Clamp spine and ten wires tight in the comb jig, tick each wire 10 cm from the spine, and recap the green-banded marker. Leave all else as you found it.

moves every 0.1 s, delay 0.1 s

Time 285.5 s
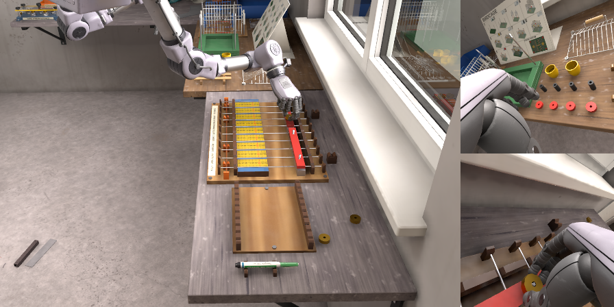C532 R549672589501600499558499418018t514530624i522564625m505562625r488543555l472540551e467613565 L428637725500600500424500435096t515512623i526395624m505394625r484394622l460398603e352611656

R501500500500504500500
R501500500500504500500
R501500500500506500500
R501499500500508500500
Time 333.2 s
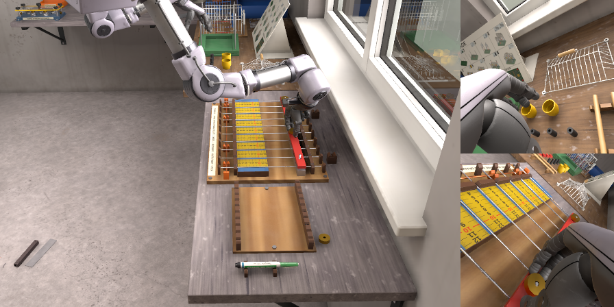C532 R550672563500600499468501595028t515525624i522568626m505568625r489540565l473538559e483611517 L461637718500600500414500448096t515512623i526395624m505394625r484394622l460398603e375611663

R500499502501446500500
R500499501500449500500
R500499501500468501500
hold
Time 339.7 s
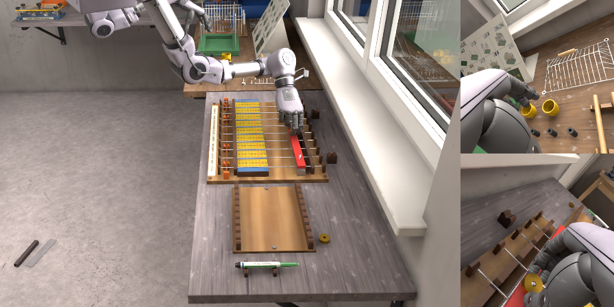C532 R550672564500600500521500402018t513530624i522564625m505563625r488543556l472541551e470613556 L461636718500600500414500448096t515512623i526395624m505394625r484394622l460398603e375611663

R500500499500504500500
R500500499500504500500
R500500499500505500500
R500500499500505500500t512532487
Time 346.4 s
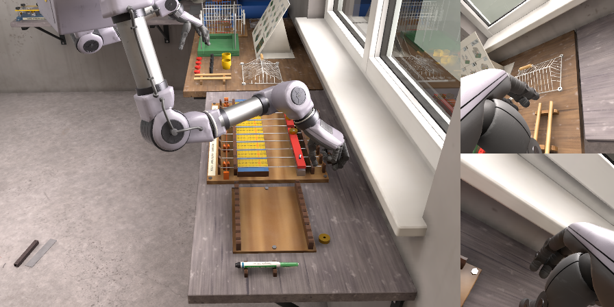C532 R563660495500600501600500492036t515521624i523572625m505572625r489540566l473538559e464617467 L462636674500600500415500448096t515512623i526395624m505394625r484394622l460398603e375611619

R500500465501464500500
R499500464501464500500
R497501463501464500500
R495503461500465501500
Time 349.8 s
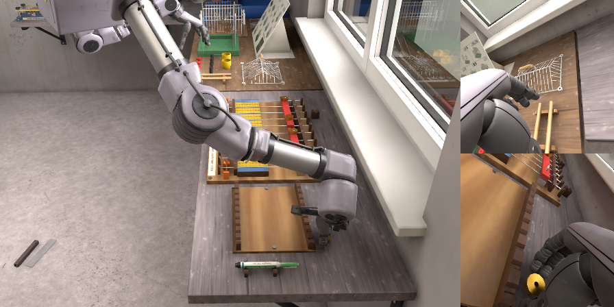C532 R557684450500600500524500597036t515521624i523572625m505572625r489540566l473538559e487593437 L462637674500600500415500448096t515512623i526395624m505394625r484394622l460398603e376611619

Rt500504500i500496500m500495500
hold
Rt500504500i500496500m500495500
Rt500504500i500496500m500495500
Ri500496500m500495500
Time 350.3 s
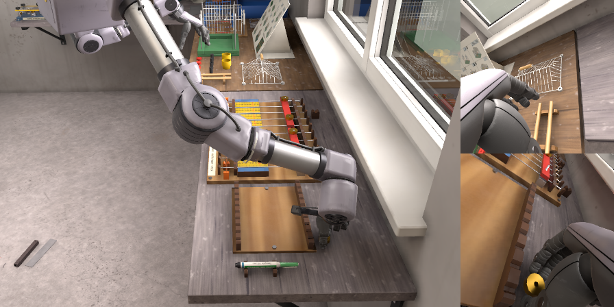C532 R557684450500600500524500597028t515525624i522569625m505567625r489540566l473538559e487593437 L462637674500600500415500448096t515512623i526395624m505394625r484394622l460398603e376611619

Rt500503500i500496500m500495500
Rt499499500i500496500m500500499
Ri500496500m500501499
Ri500498500
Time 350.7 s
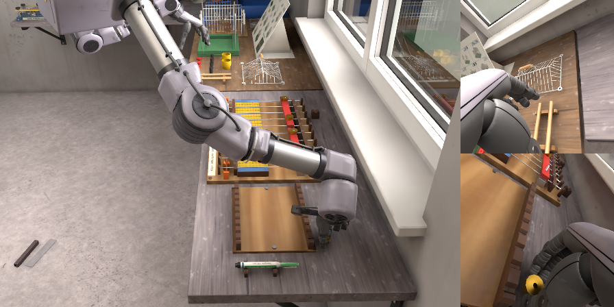C532 R557684450500600500524500597023t515526624i522564625m505564626r489540566l473538559e487593437 L462637674500600500415500448096t515512623i526395624m505394625r484394622l460398603e376611619

Rt501508498m500496499
Rt502513497i500498499m500493499r500500497l500500497
R500498500t501509498i500499499m500495499
R500490500t501508499i500497499m500495499r500500497
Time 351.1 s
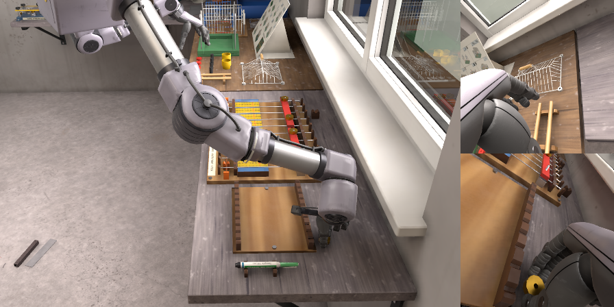C532 R557684450500600500524500597021t515528624i522563625m505564625r489540565l473538559e487593437 L462637674500600500415500448096t515512623i526395624m505394625r484394622l460398603e376611619

R500479500t501509498i500496499m500494498r500500497l500500498
R500468499t501510498i500495499l500500498
R500461503t501511497m500493497r500500497l500500498
R499462518500498500500t501513497i500495498m500492497r500501497l500500498
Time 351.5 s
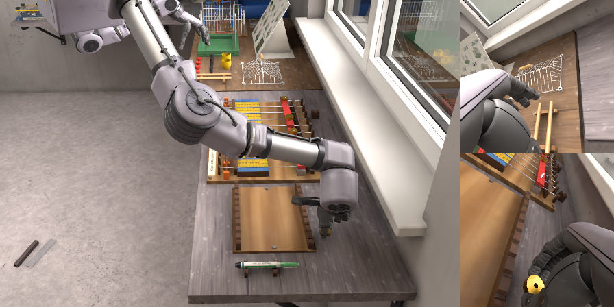C532 R557676450500600500524500597020t515528624i522563625m505563625r489540561l473538555e484588429 L462637674500600500415500448096t515512623i526395624m505394625r484394622l460398603e376611619

R497470534501497500500t501514496i500494498l500501498
R495484548501496500500t501515496m500492497r500501498l500501498
R495494557500494500500r500501498l500501498
R496499562500493500500
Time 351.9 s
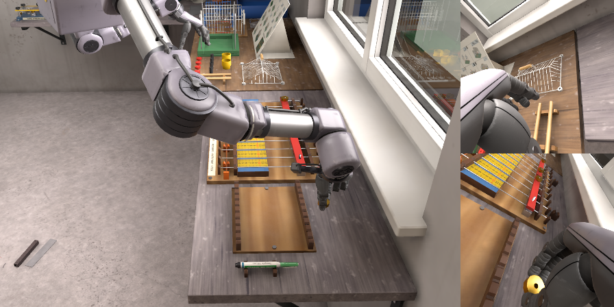C532 R556663463500600500520500598019t515528624i522562625m505563625r488541558l473538553e482581422 L462637674500600500415500448096t515512623i526395624m505394625r484394622l460398603e376611619

R496500560501494500500
R496500559501494500500t501514496m500491496r500501499l500501499
R496500560500494500500
R496500560500494500500
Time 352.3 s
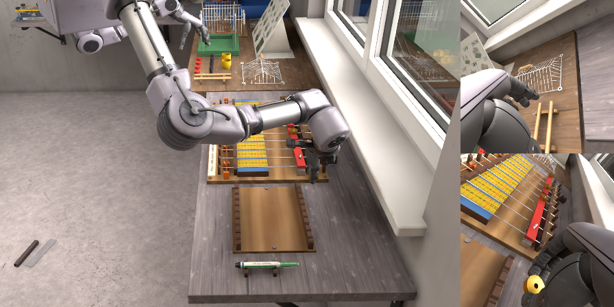C532 R553663489500600500510500599019t515529624i522563625m505563625r488542556l472539551e480597437 L462637674500600500415500448096t515512623i526395624m505394625r484394622l460398603e376611619

R496499560500494500500
R495499557500494500500
R496501554500495500500
R497506537500497500500
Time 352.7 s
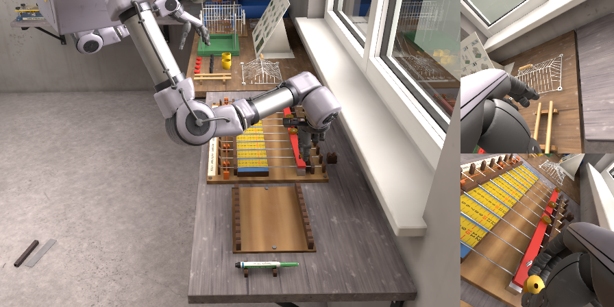C532 R551662515500600500501500600019t515528624i522562625m505563625r488543556l472540551e480610461 L462637674500600500415500448096t515512623i526395624m505394625r484394622l460398603e376611619

R498509521500498500500
R499507507
hold
R501500500
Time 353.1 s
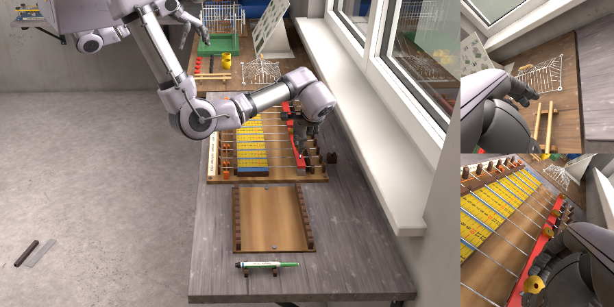C532 R550665526500600500498500600019t515528624i522562625m505563625r488543556l472540551e479613473 L462637674500600500415500448096t515512623i526395624m505394625r484394622l460398603e376611619

hold
hold
R499502500
R499505499501500499500
R499506499
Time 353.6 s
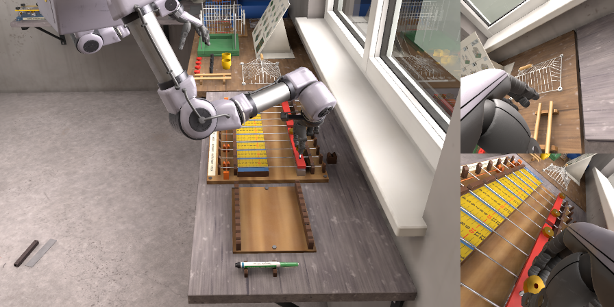C532 R550666526500600500498500600019t515528624i522562625m505563625r488543556l472540551e479613473 L462637674500600500415500448096t515512623i526395624m505394625r484394622l460398603e376611619

R500505499
R500505500
R500506501
R500506500
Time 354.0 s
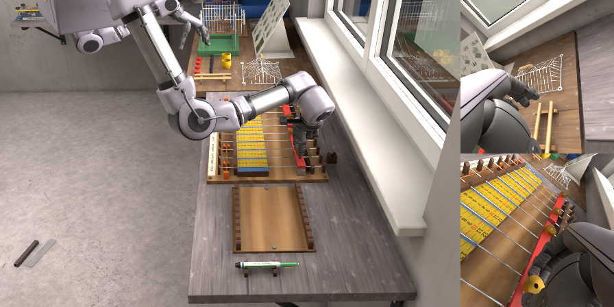C532 R550668526501600501498499600019t515528624i522562625m505563625r488543556l472540551e479614473 L462637674500600500415500448096t515512623i526395624m505394625r484394622l460398603e376611619

R500506500
R500505500
R499504500
hold
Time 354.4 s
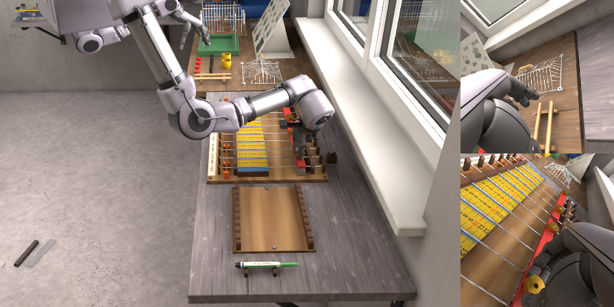C532 R550671526501600501498499600019t515529624i522562625m505563625r488543556l472540551e479614474 L462637674500600500415500448096t515512623i526395624m505394625r484394622l460398603e376611619

hold
R500501499500503500500
R501502499499507501500t501512497i500496499
R501502499499516501500t500511497m500492497
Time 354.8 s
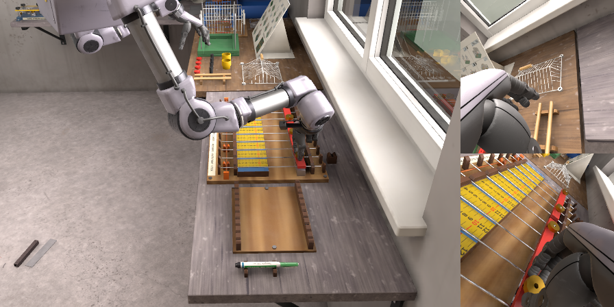C532 R550671526501600501499499600019t515529624i522562625m505563625r488543556l472540551e478614474 L462636674500600500415500448096t515512623i526395624m505394625r484394622l460398603e376611619

R501502499499527500500t500510497i500497499
R500502498499538500500m500493497
R500502498500547500500t500509498
R500502498500550499500t500510498m500492497
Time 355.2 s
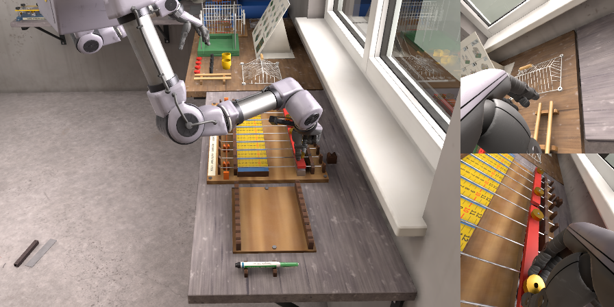C532 R550671527500600500536500593020t516529624i522563625m505563625r488543556l472540551e470617473 L462636674500600500415500448096t515512623i526395624m505394625r484394622l460398603e375611619

R500502498499551499500t500512497i500495499m500491497
R500502498499550500500t500513497i500494499
R500502497499550500500
R499502497499552500500t500512497i500495499
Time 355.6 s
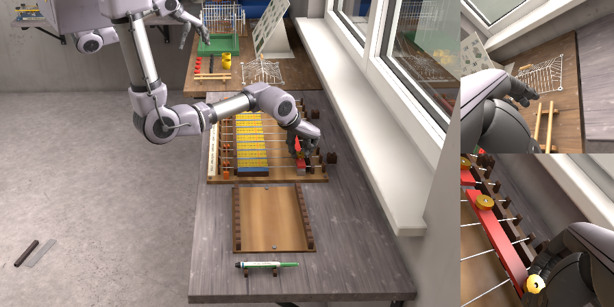C532 R551671527499600501590500545019t516529624i522563625m505563625r488543556l472540551e455620484 L462636674500600500415500448096t515512623i526395624m505394625r484394622l460398603e376611619

R499502497498551500500t500511497m500492497
R499502497498550500500t500509498i500496499
R498502497499551500500t499508498i500497499m500493497
R498502497499551500500t499507498
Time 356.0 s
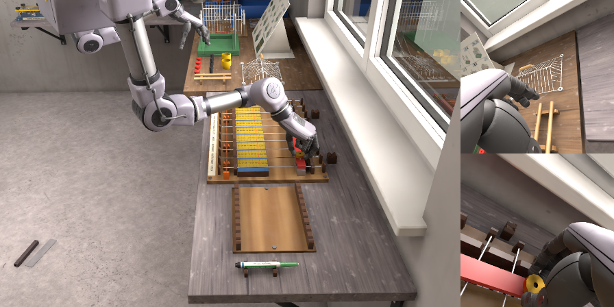C532 R551671527499600501596501471020t516529624i522563625m505563625r488543556l472540551e453620500 L462636674500600500415500448096t515512623i526395624m505394625r484394622l460398603e376611619

R498502498498552500500m500494498
R497502498499551501500t499507498i500498499
R497502498499550501500t499509498i500497499m500493498
R497502498499551501500t499511497i500496499
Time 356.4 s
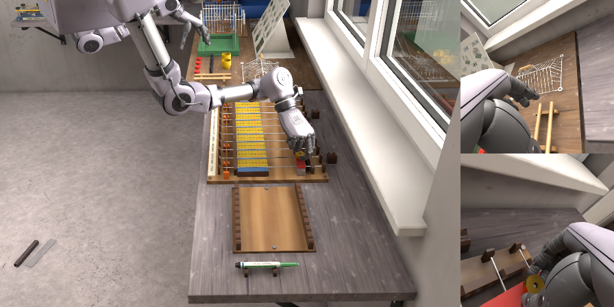C532 R551671527501600501550501413020t516528624i522563625m505563625r488543556l472540551e465615512 L462636674500600500415500448096t515512623i526395624m505394625r484394622l460398603e376611619

R498501499499550501500t500513497i500495499m500492497
R498501499500551501500
R497501500500547501500i500496499
R497501500500530501500t500512497i500497499m500493497
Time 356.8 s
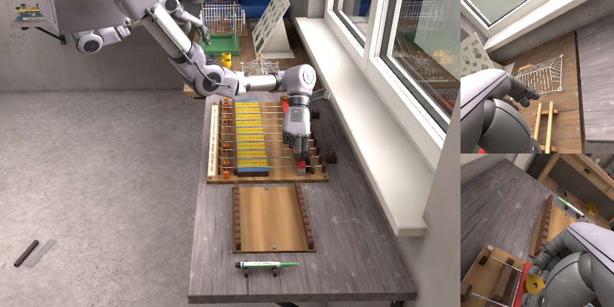C532 R551671526501600500477500403020t516528624i522562625m505562625r488543556l472540551e484604519 L462636674500600500415500448096t515512623i526395624m505394625r484394622l460398603e376611619

Rt499511497
R498501500m500494498
Rt499510498i500498500
R499500500500500500500
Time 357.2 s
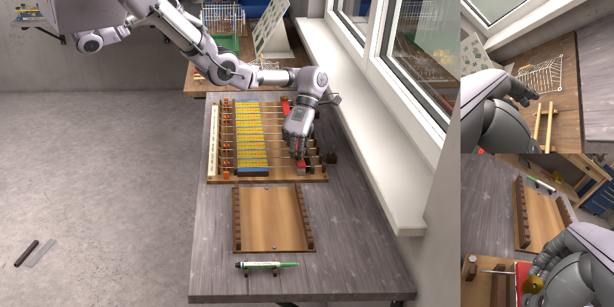C532 R551671526500600500452500412020t515527624i522562625m505562625r488543556l472540551e491599520 L462636674500600500415500448096t515512623i526395624m505394625r484394622l460398603e376611619

hold
Rt500511497
hold
R499500500500500500500
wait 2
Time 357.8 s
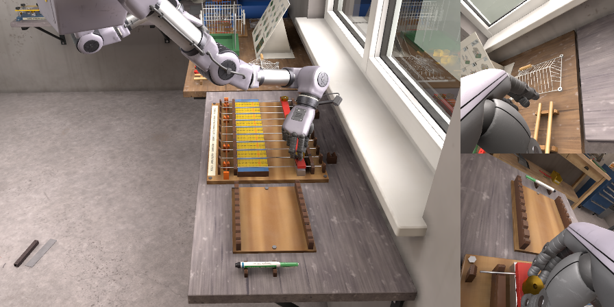C532 R551671526500600499451499413020t515527624i522562625m505562625r488543556l472540551e492599521 L462636674500600500415500448096t515512623i526395624m505394625r484394622l460398603e376611619

hold
Rt500510498
R499501501500496500500t500505499i500499500m500497499
R498502501501491500500t500500499i500501500m500501500
R498502501501481500500t500499500
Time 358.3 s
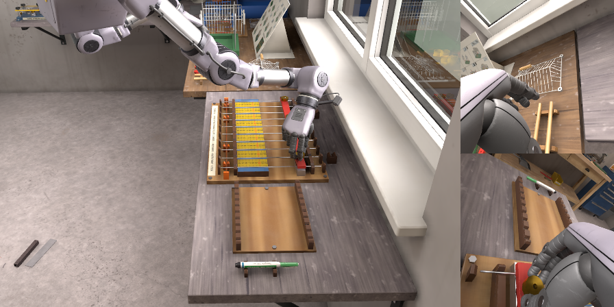C532 R551671526500600499454499411021t516527624i522563625m505562625r488543556l472540551e492599521 L462636674500600500415500448096t515512623i526395624m505394625r484394622l460398603e376611619

R498502501500471500500i500501500m500501500
R499501501500460499500t499499500i500501500m500501500
R500500500501449499500i500502500m500502500
R500500500500444499500t500499500i500502500m500503500
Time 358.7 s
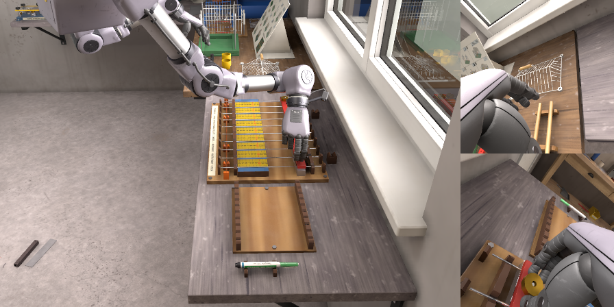C532 R550672526499600500499500400024t515525624i522565626m505563625r488543556l472540551e481606519 L462637674500600500415500448096t515512623i526395624m505394625r484394622l460398603e376611619

R500500500500443499500
R501499500500444499500i500500499
R501498500500443499500
R501498500500443498500
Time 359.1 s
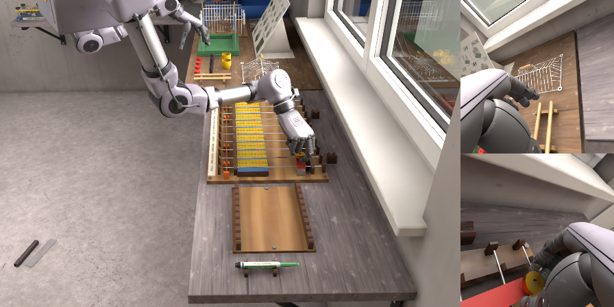C532 R550672526498600500573502431028t515524624i522567625m505566625r488543556l472540551e461616509 L462637674500600500415500448096t515512623i526395624m505394625r484394622l460398603e376611619

R501498500501443498500
R500498500501444499500i500498500
R500498500500444498500
R500498500501444498500i500497500
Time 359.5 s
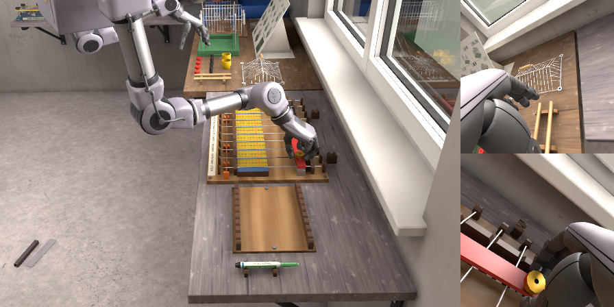C532 R550672526498600500600502508029t515524624i522568625m505566625r488543556l472540551e452620495 L462637674500600500415500448096t515512623i526395624m505394625r484394622l460398603e376611619

R500497500501443499500
R501497500501444499500i500497500m500499500
R500498501501444499500
R498498501501444500500i500497499m500501500r500499502l500499501
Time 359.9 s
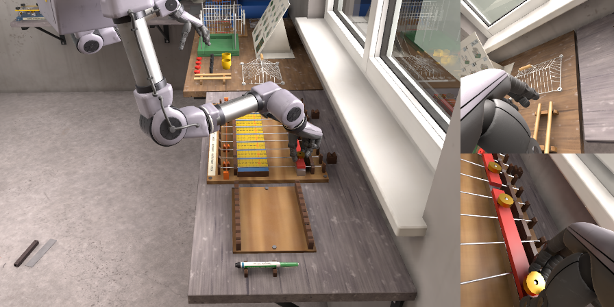C532 R551672526499600499562501578028t515524624i522567626m505566625r488543556l472540551e461619478 L462637674500600500415500448096t515512623i526395624m505394625r484394622l460398603e376611619

R500498499501443500500
R502498499501444500500i500501500
R502498500501445500500i500501500
R501498500501444500500
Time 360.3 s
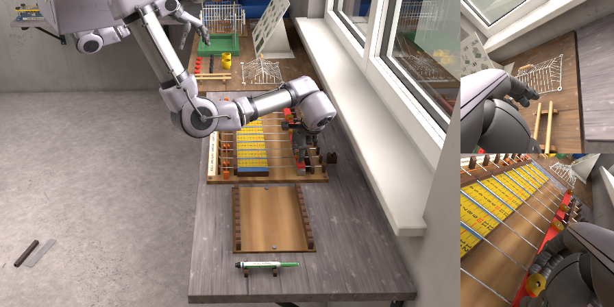C532 R550672526499600499484501599028t515524624i522566625m505568625r488542558l473539552e480613476 L462637674500600500415500448096t515512623i526395624m505394625r484394622l460398603e375611619

R501499501501444500500t500501500i500502500r500499503l500499503
R501499501500443499500r500499505l500499505
R501498501500446500500r500499506
R501498501500467500500m500501500r500499505l500500504
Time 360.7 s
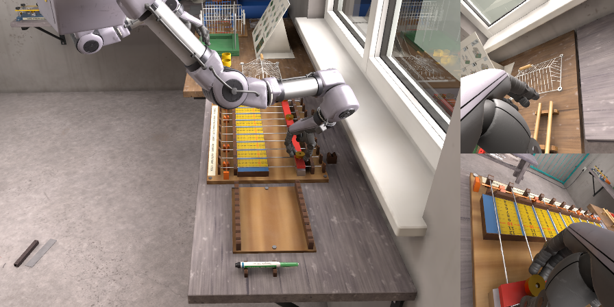C532 R550672526500600500417500556028t515525624i522568625m505568625r489541561l473538555e497604494 L462636674500600500415500448096t515512623i526395624m505394625r484394622l460398603e376611619

Rl500500503
R500500499499497500500t499501500r500500502
hold
Rt500501500
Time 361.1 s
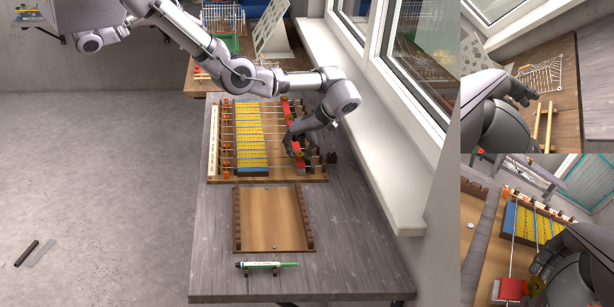C532 R550672526499600500408499538029t515525624i522568625m505568625r489540565l473538559e502598502 L462637674500600500415500448096t515512623i526395624m505394625r484394622l460398603e376611619

R500500500500500499500
hold
R500500500500502500500t500504500i500497500m500497500
R500500500500505500500t500501500i500496500m500495500
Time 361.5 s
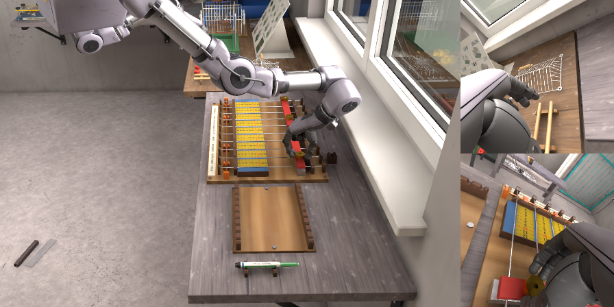C532 R550671526500600500408500538029t515525625i522568625m505568625r489540566l473538559e502598502 L462637674500600500415500448096t515512623i526395624m505394625r484394622l460398603e376611619

R500501500500511500500i500496500
R500501500500521500500t500508498i500499499m500499499
R500500500500534500500t501517495i500496498m500496497r500500497l500500498
R500500499500545500500t502520494i500494498m500495497
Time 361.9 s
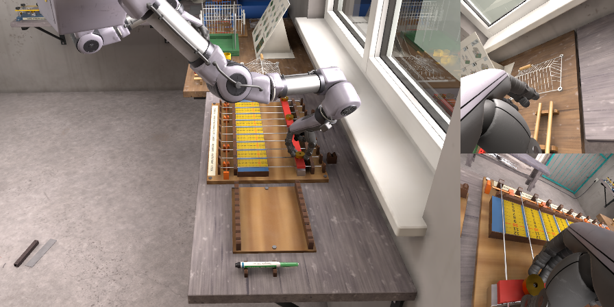C532 R551672526500600500419500559023t515527624i522565625m505565625r489540566l473538559e500601498 L462636674500600500415500448096t515512623i526395624m505394625r484394622l460398603e376611619

R499500499500553500500t503521493i499491497m500491496r500500497l500500497
R499500500501556499500t504523492i499488497m500489496r500500497
R499500500501555499500i499488496m500488495l500500498
R499500500501555499500t504524491i499487496m500488495r500500497l500500498
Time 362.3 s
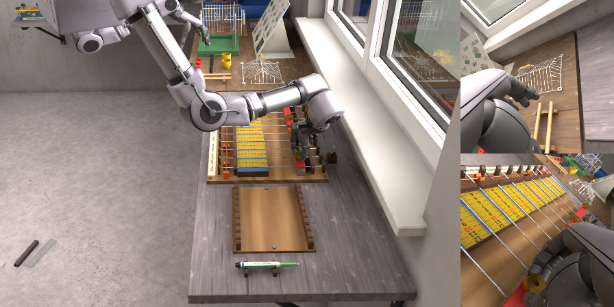C532 R551672526500600499484501599019t514530623i522564624m505565624r489540561l473538556e485611479 L462636674500600500415500448096t515512623i526395624m505394625r484394622l460398603e375611619

R499500500500556499500t504523492i499488496m500488496r500501497l500500498
R499500500500556499500t504521493i499489497m500489496l500501498
R500500500500556499500t504519494m500490496r500501497l500501498
R500500500500556499500t504518494i499490497m500490496r500501498l500501498
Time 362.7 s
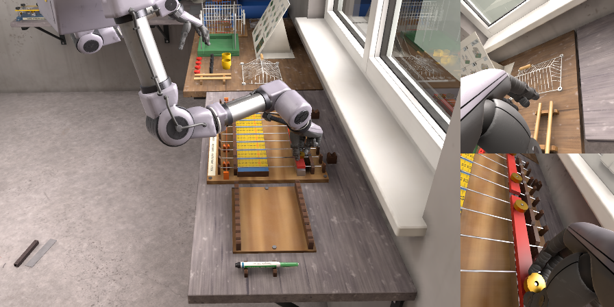C532 R550672526499600500562501578019t514531624i522565625m505565624r488541558l473538553e465618475 L462636674500600500415500448096t515512623i526395624m505394625r484394622l460398603e376611619

R500500500499555499500t503516495i499490497m500491497l500501498
R500500499499556499500t502515495i499491497m500492497r500501499
R499500499499555499500t502514496r500501499l500501499
R499500499498556500500i499491498
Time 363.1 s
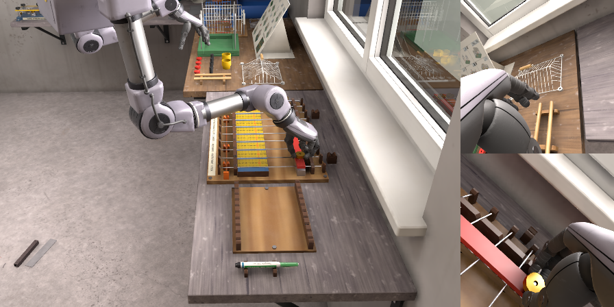C532 R550672526499600501600501508020t516530624i522565625m505565624r488542556l472540551e452621489 L462636674500600500415500448096t515512623i526395624m505394625r484394622l460398603e376611619

R500500500498556500500t501514496m500493497
R500500499498556500500
R499500499499555500500
R499500499499556500500
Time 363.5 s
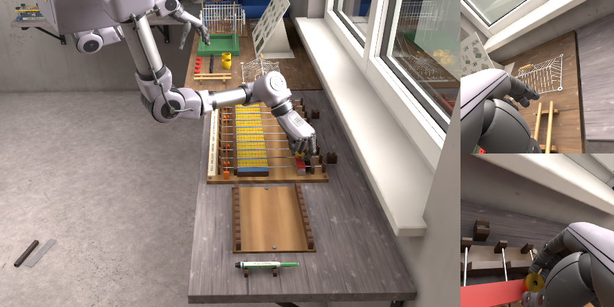C532 R551672527500600501574501432020t516530624i522565625m505564624r488543556l472540551e457618506 L462636674500600500415500448096t515512623i526395624m505394625r484394622l460398603e376611619

R499500499499556500500t500514496i499492497m500494498
R499500499499555501500t500513496m500495498
R499500499500554501500i499493498
R499500499500555501500t501514496
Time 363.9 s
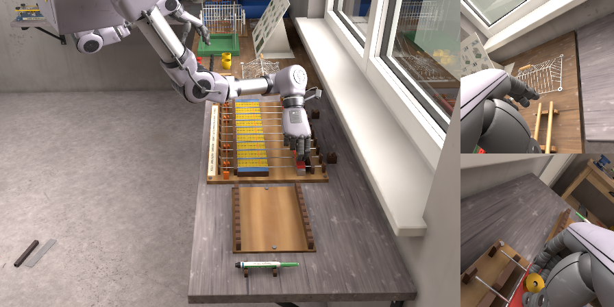C532 R551672527501600500499500400020t515529624i522564625m505564624r488543556l472540551e475610517 L462636674500600500415500448096t515512623i526395624m505394625r484394622l460398603e376611619

R498499499499542501500t502516495i499492498m500494498
R498499499499522501500
hold
hold
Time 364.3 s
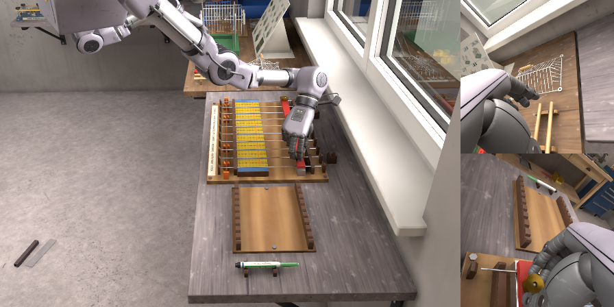C532 R551672526500600500452500412020t515529624i522564625m505563624r488543556l472540551e491599521 L462636674500600500415500448096t515512623i526395624m505394625r484394622l460398603e376611619

Rt501516496i499493498
R499500500500500500500
hold
hold
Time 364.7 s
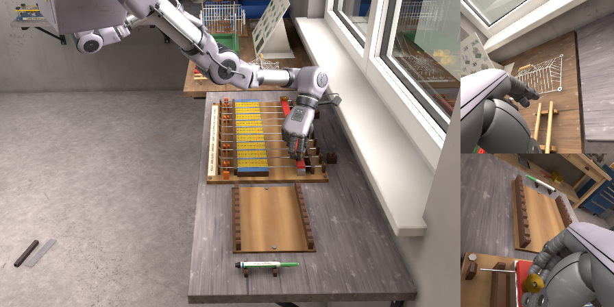C532 R551672526500600499451499413020t516529624i522564625m505563624r488543556l472540551e492599521 L462636674500600500415500448096t515512623i526395624m505394625r484394622l460398603e376611619

hold
R499500500500500500500
hold
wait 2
R499500499500496500500t500511497i500495499m500497499
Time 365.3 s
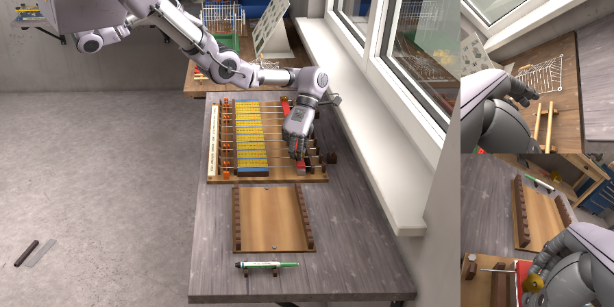C532 R551672526500600499451499413020t515529624i522564625m505563624r488543556l472540551e492598521 L462636674500600500415500448096t515512623i526395624m505394625r484394622l460398603e376611619

R498500499500491500500t500503500i500499500m500499500
R498500499501482500500t500499500i500501500m500501500
R499500499501472500500
R499501500500458500500i500501500m500501500
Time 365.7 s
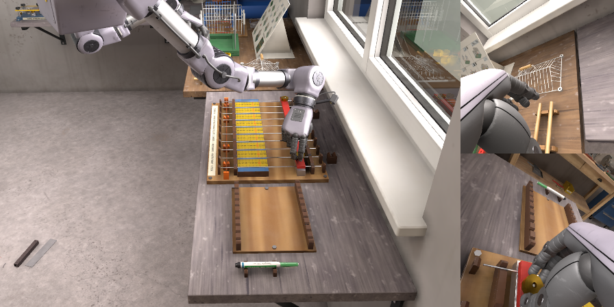C532 R551671526500600500467500405023t516526625i522565625m505564625r488543556l472540551e488601520 L462636674500600500415500448096t515512623i526395624m505394625r484394622l460398603e376611619

R499501501500448499500t499500499i500502500m500502500
R498501500500445499500i500502500
R499500499500444499500t500499500
R500499500500443499500
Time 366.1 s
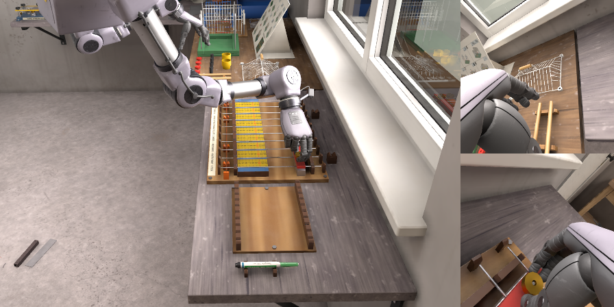C532 R550672526499600501540501408026t515526624i522567625m505566624r488543556l472540551e470612515 L462637674500600500415500448096t515512623i526395624m505394625r484394622l460398603e376611619

R500499500500443499500
R500499499500444498500
R500498499500444498500
R500498500500443499500
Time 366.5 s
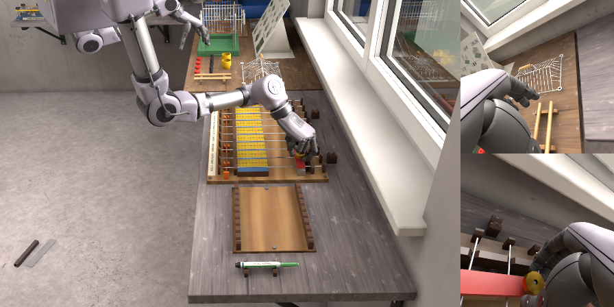C532 R550672526498600500594502467027t516526624i522568625m505566624r488543556l472540551e455619503 L462637674500600500415500448096t515512623i526395624m505394625r484394622l460398603e376611619

R500498500501443499500
R500498499501444498500
R500497500501444498500
R500498500501444499500i500498500
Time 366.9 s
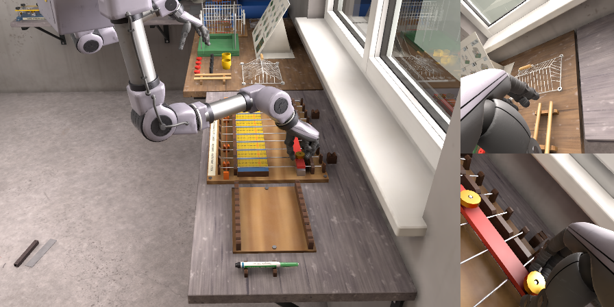C532 R550672526499600499589501546027t516526624i522568625m505567625r488543556l472540551e454621486 L462637674500600500415500448096t515512623i526395624m505394625r484394622l460398603e376611619

R500498500501443500500i500497499
R500498500501444499500t500499500r500499502l500499501
R500498500501443499500
R500498500501444500500
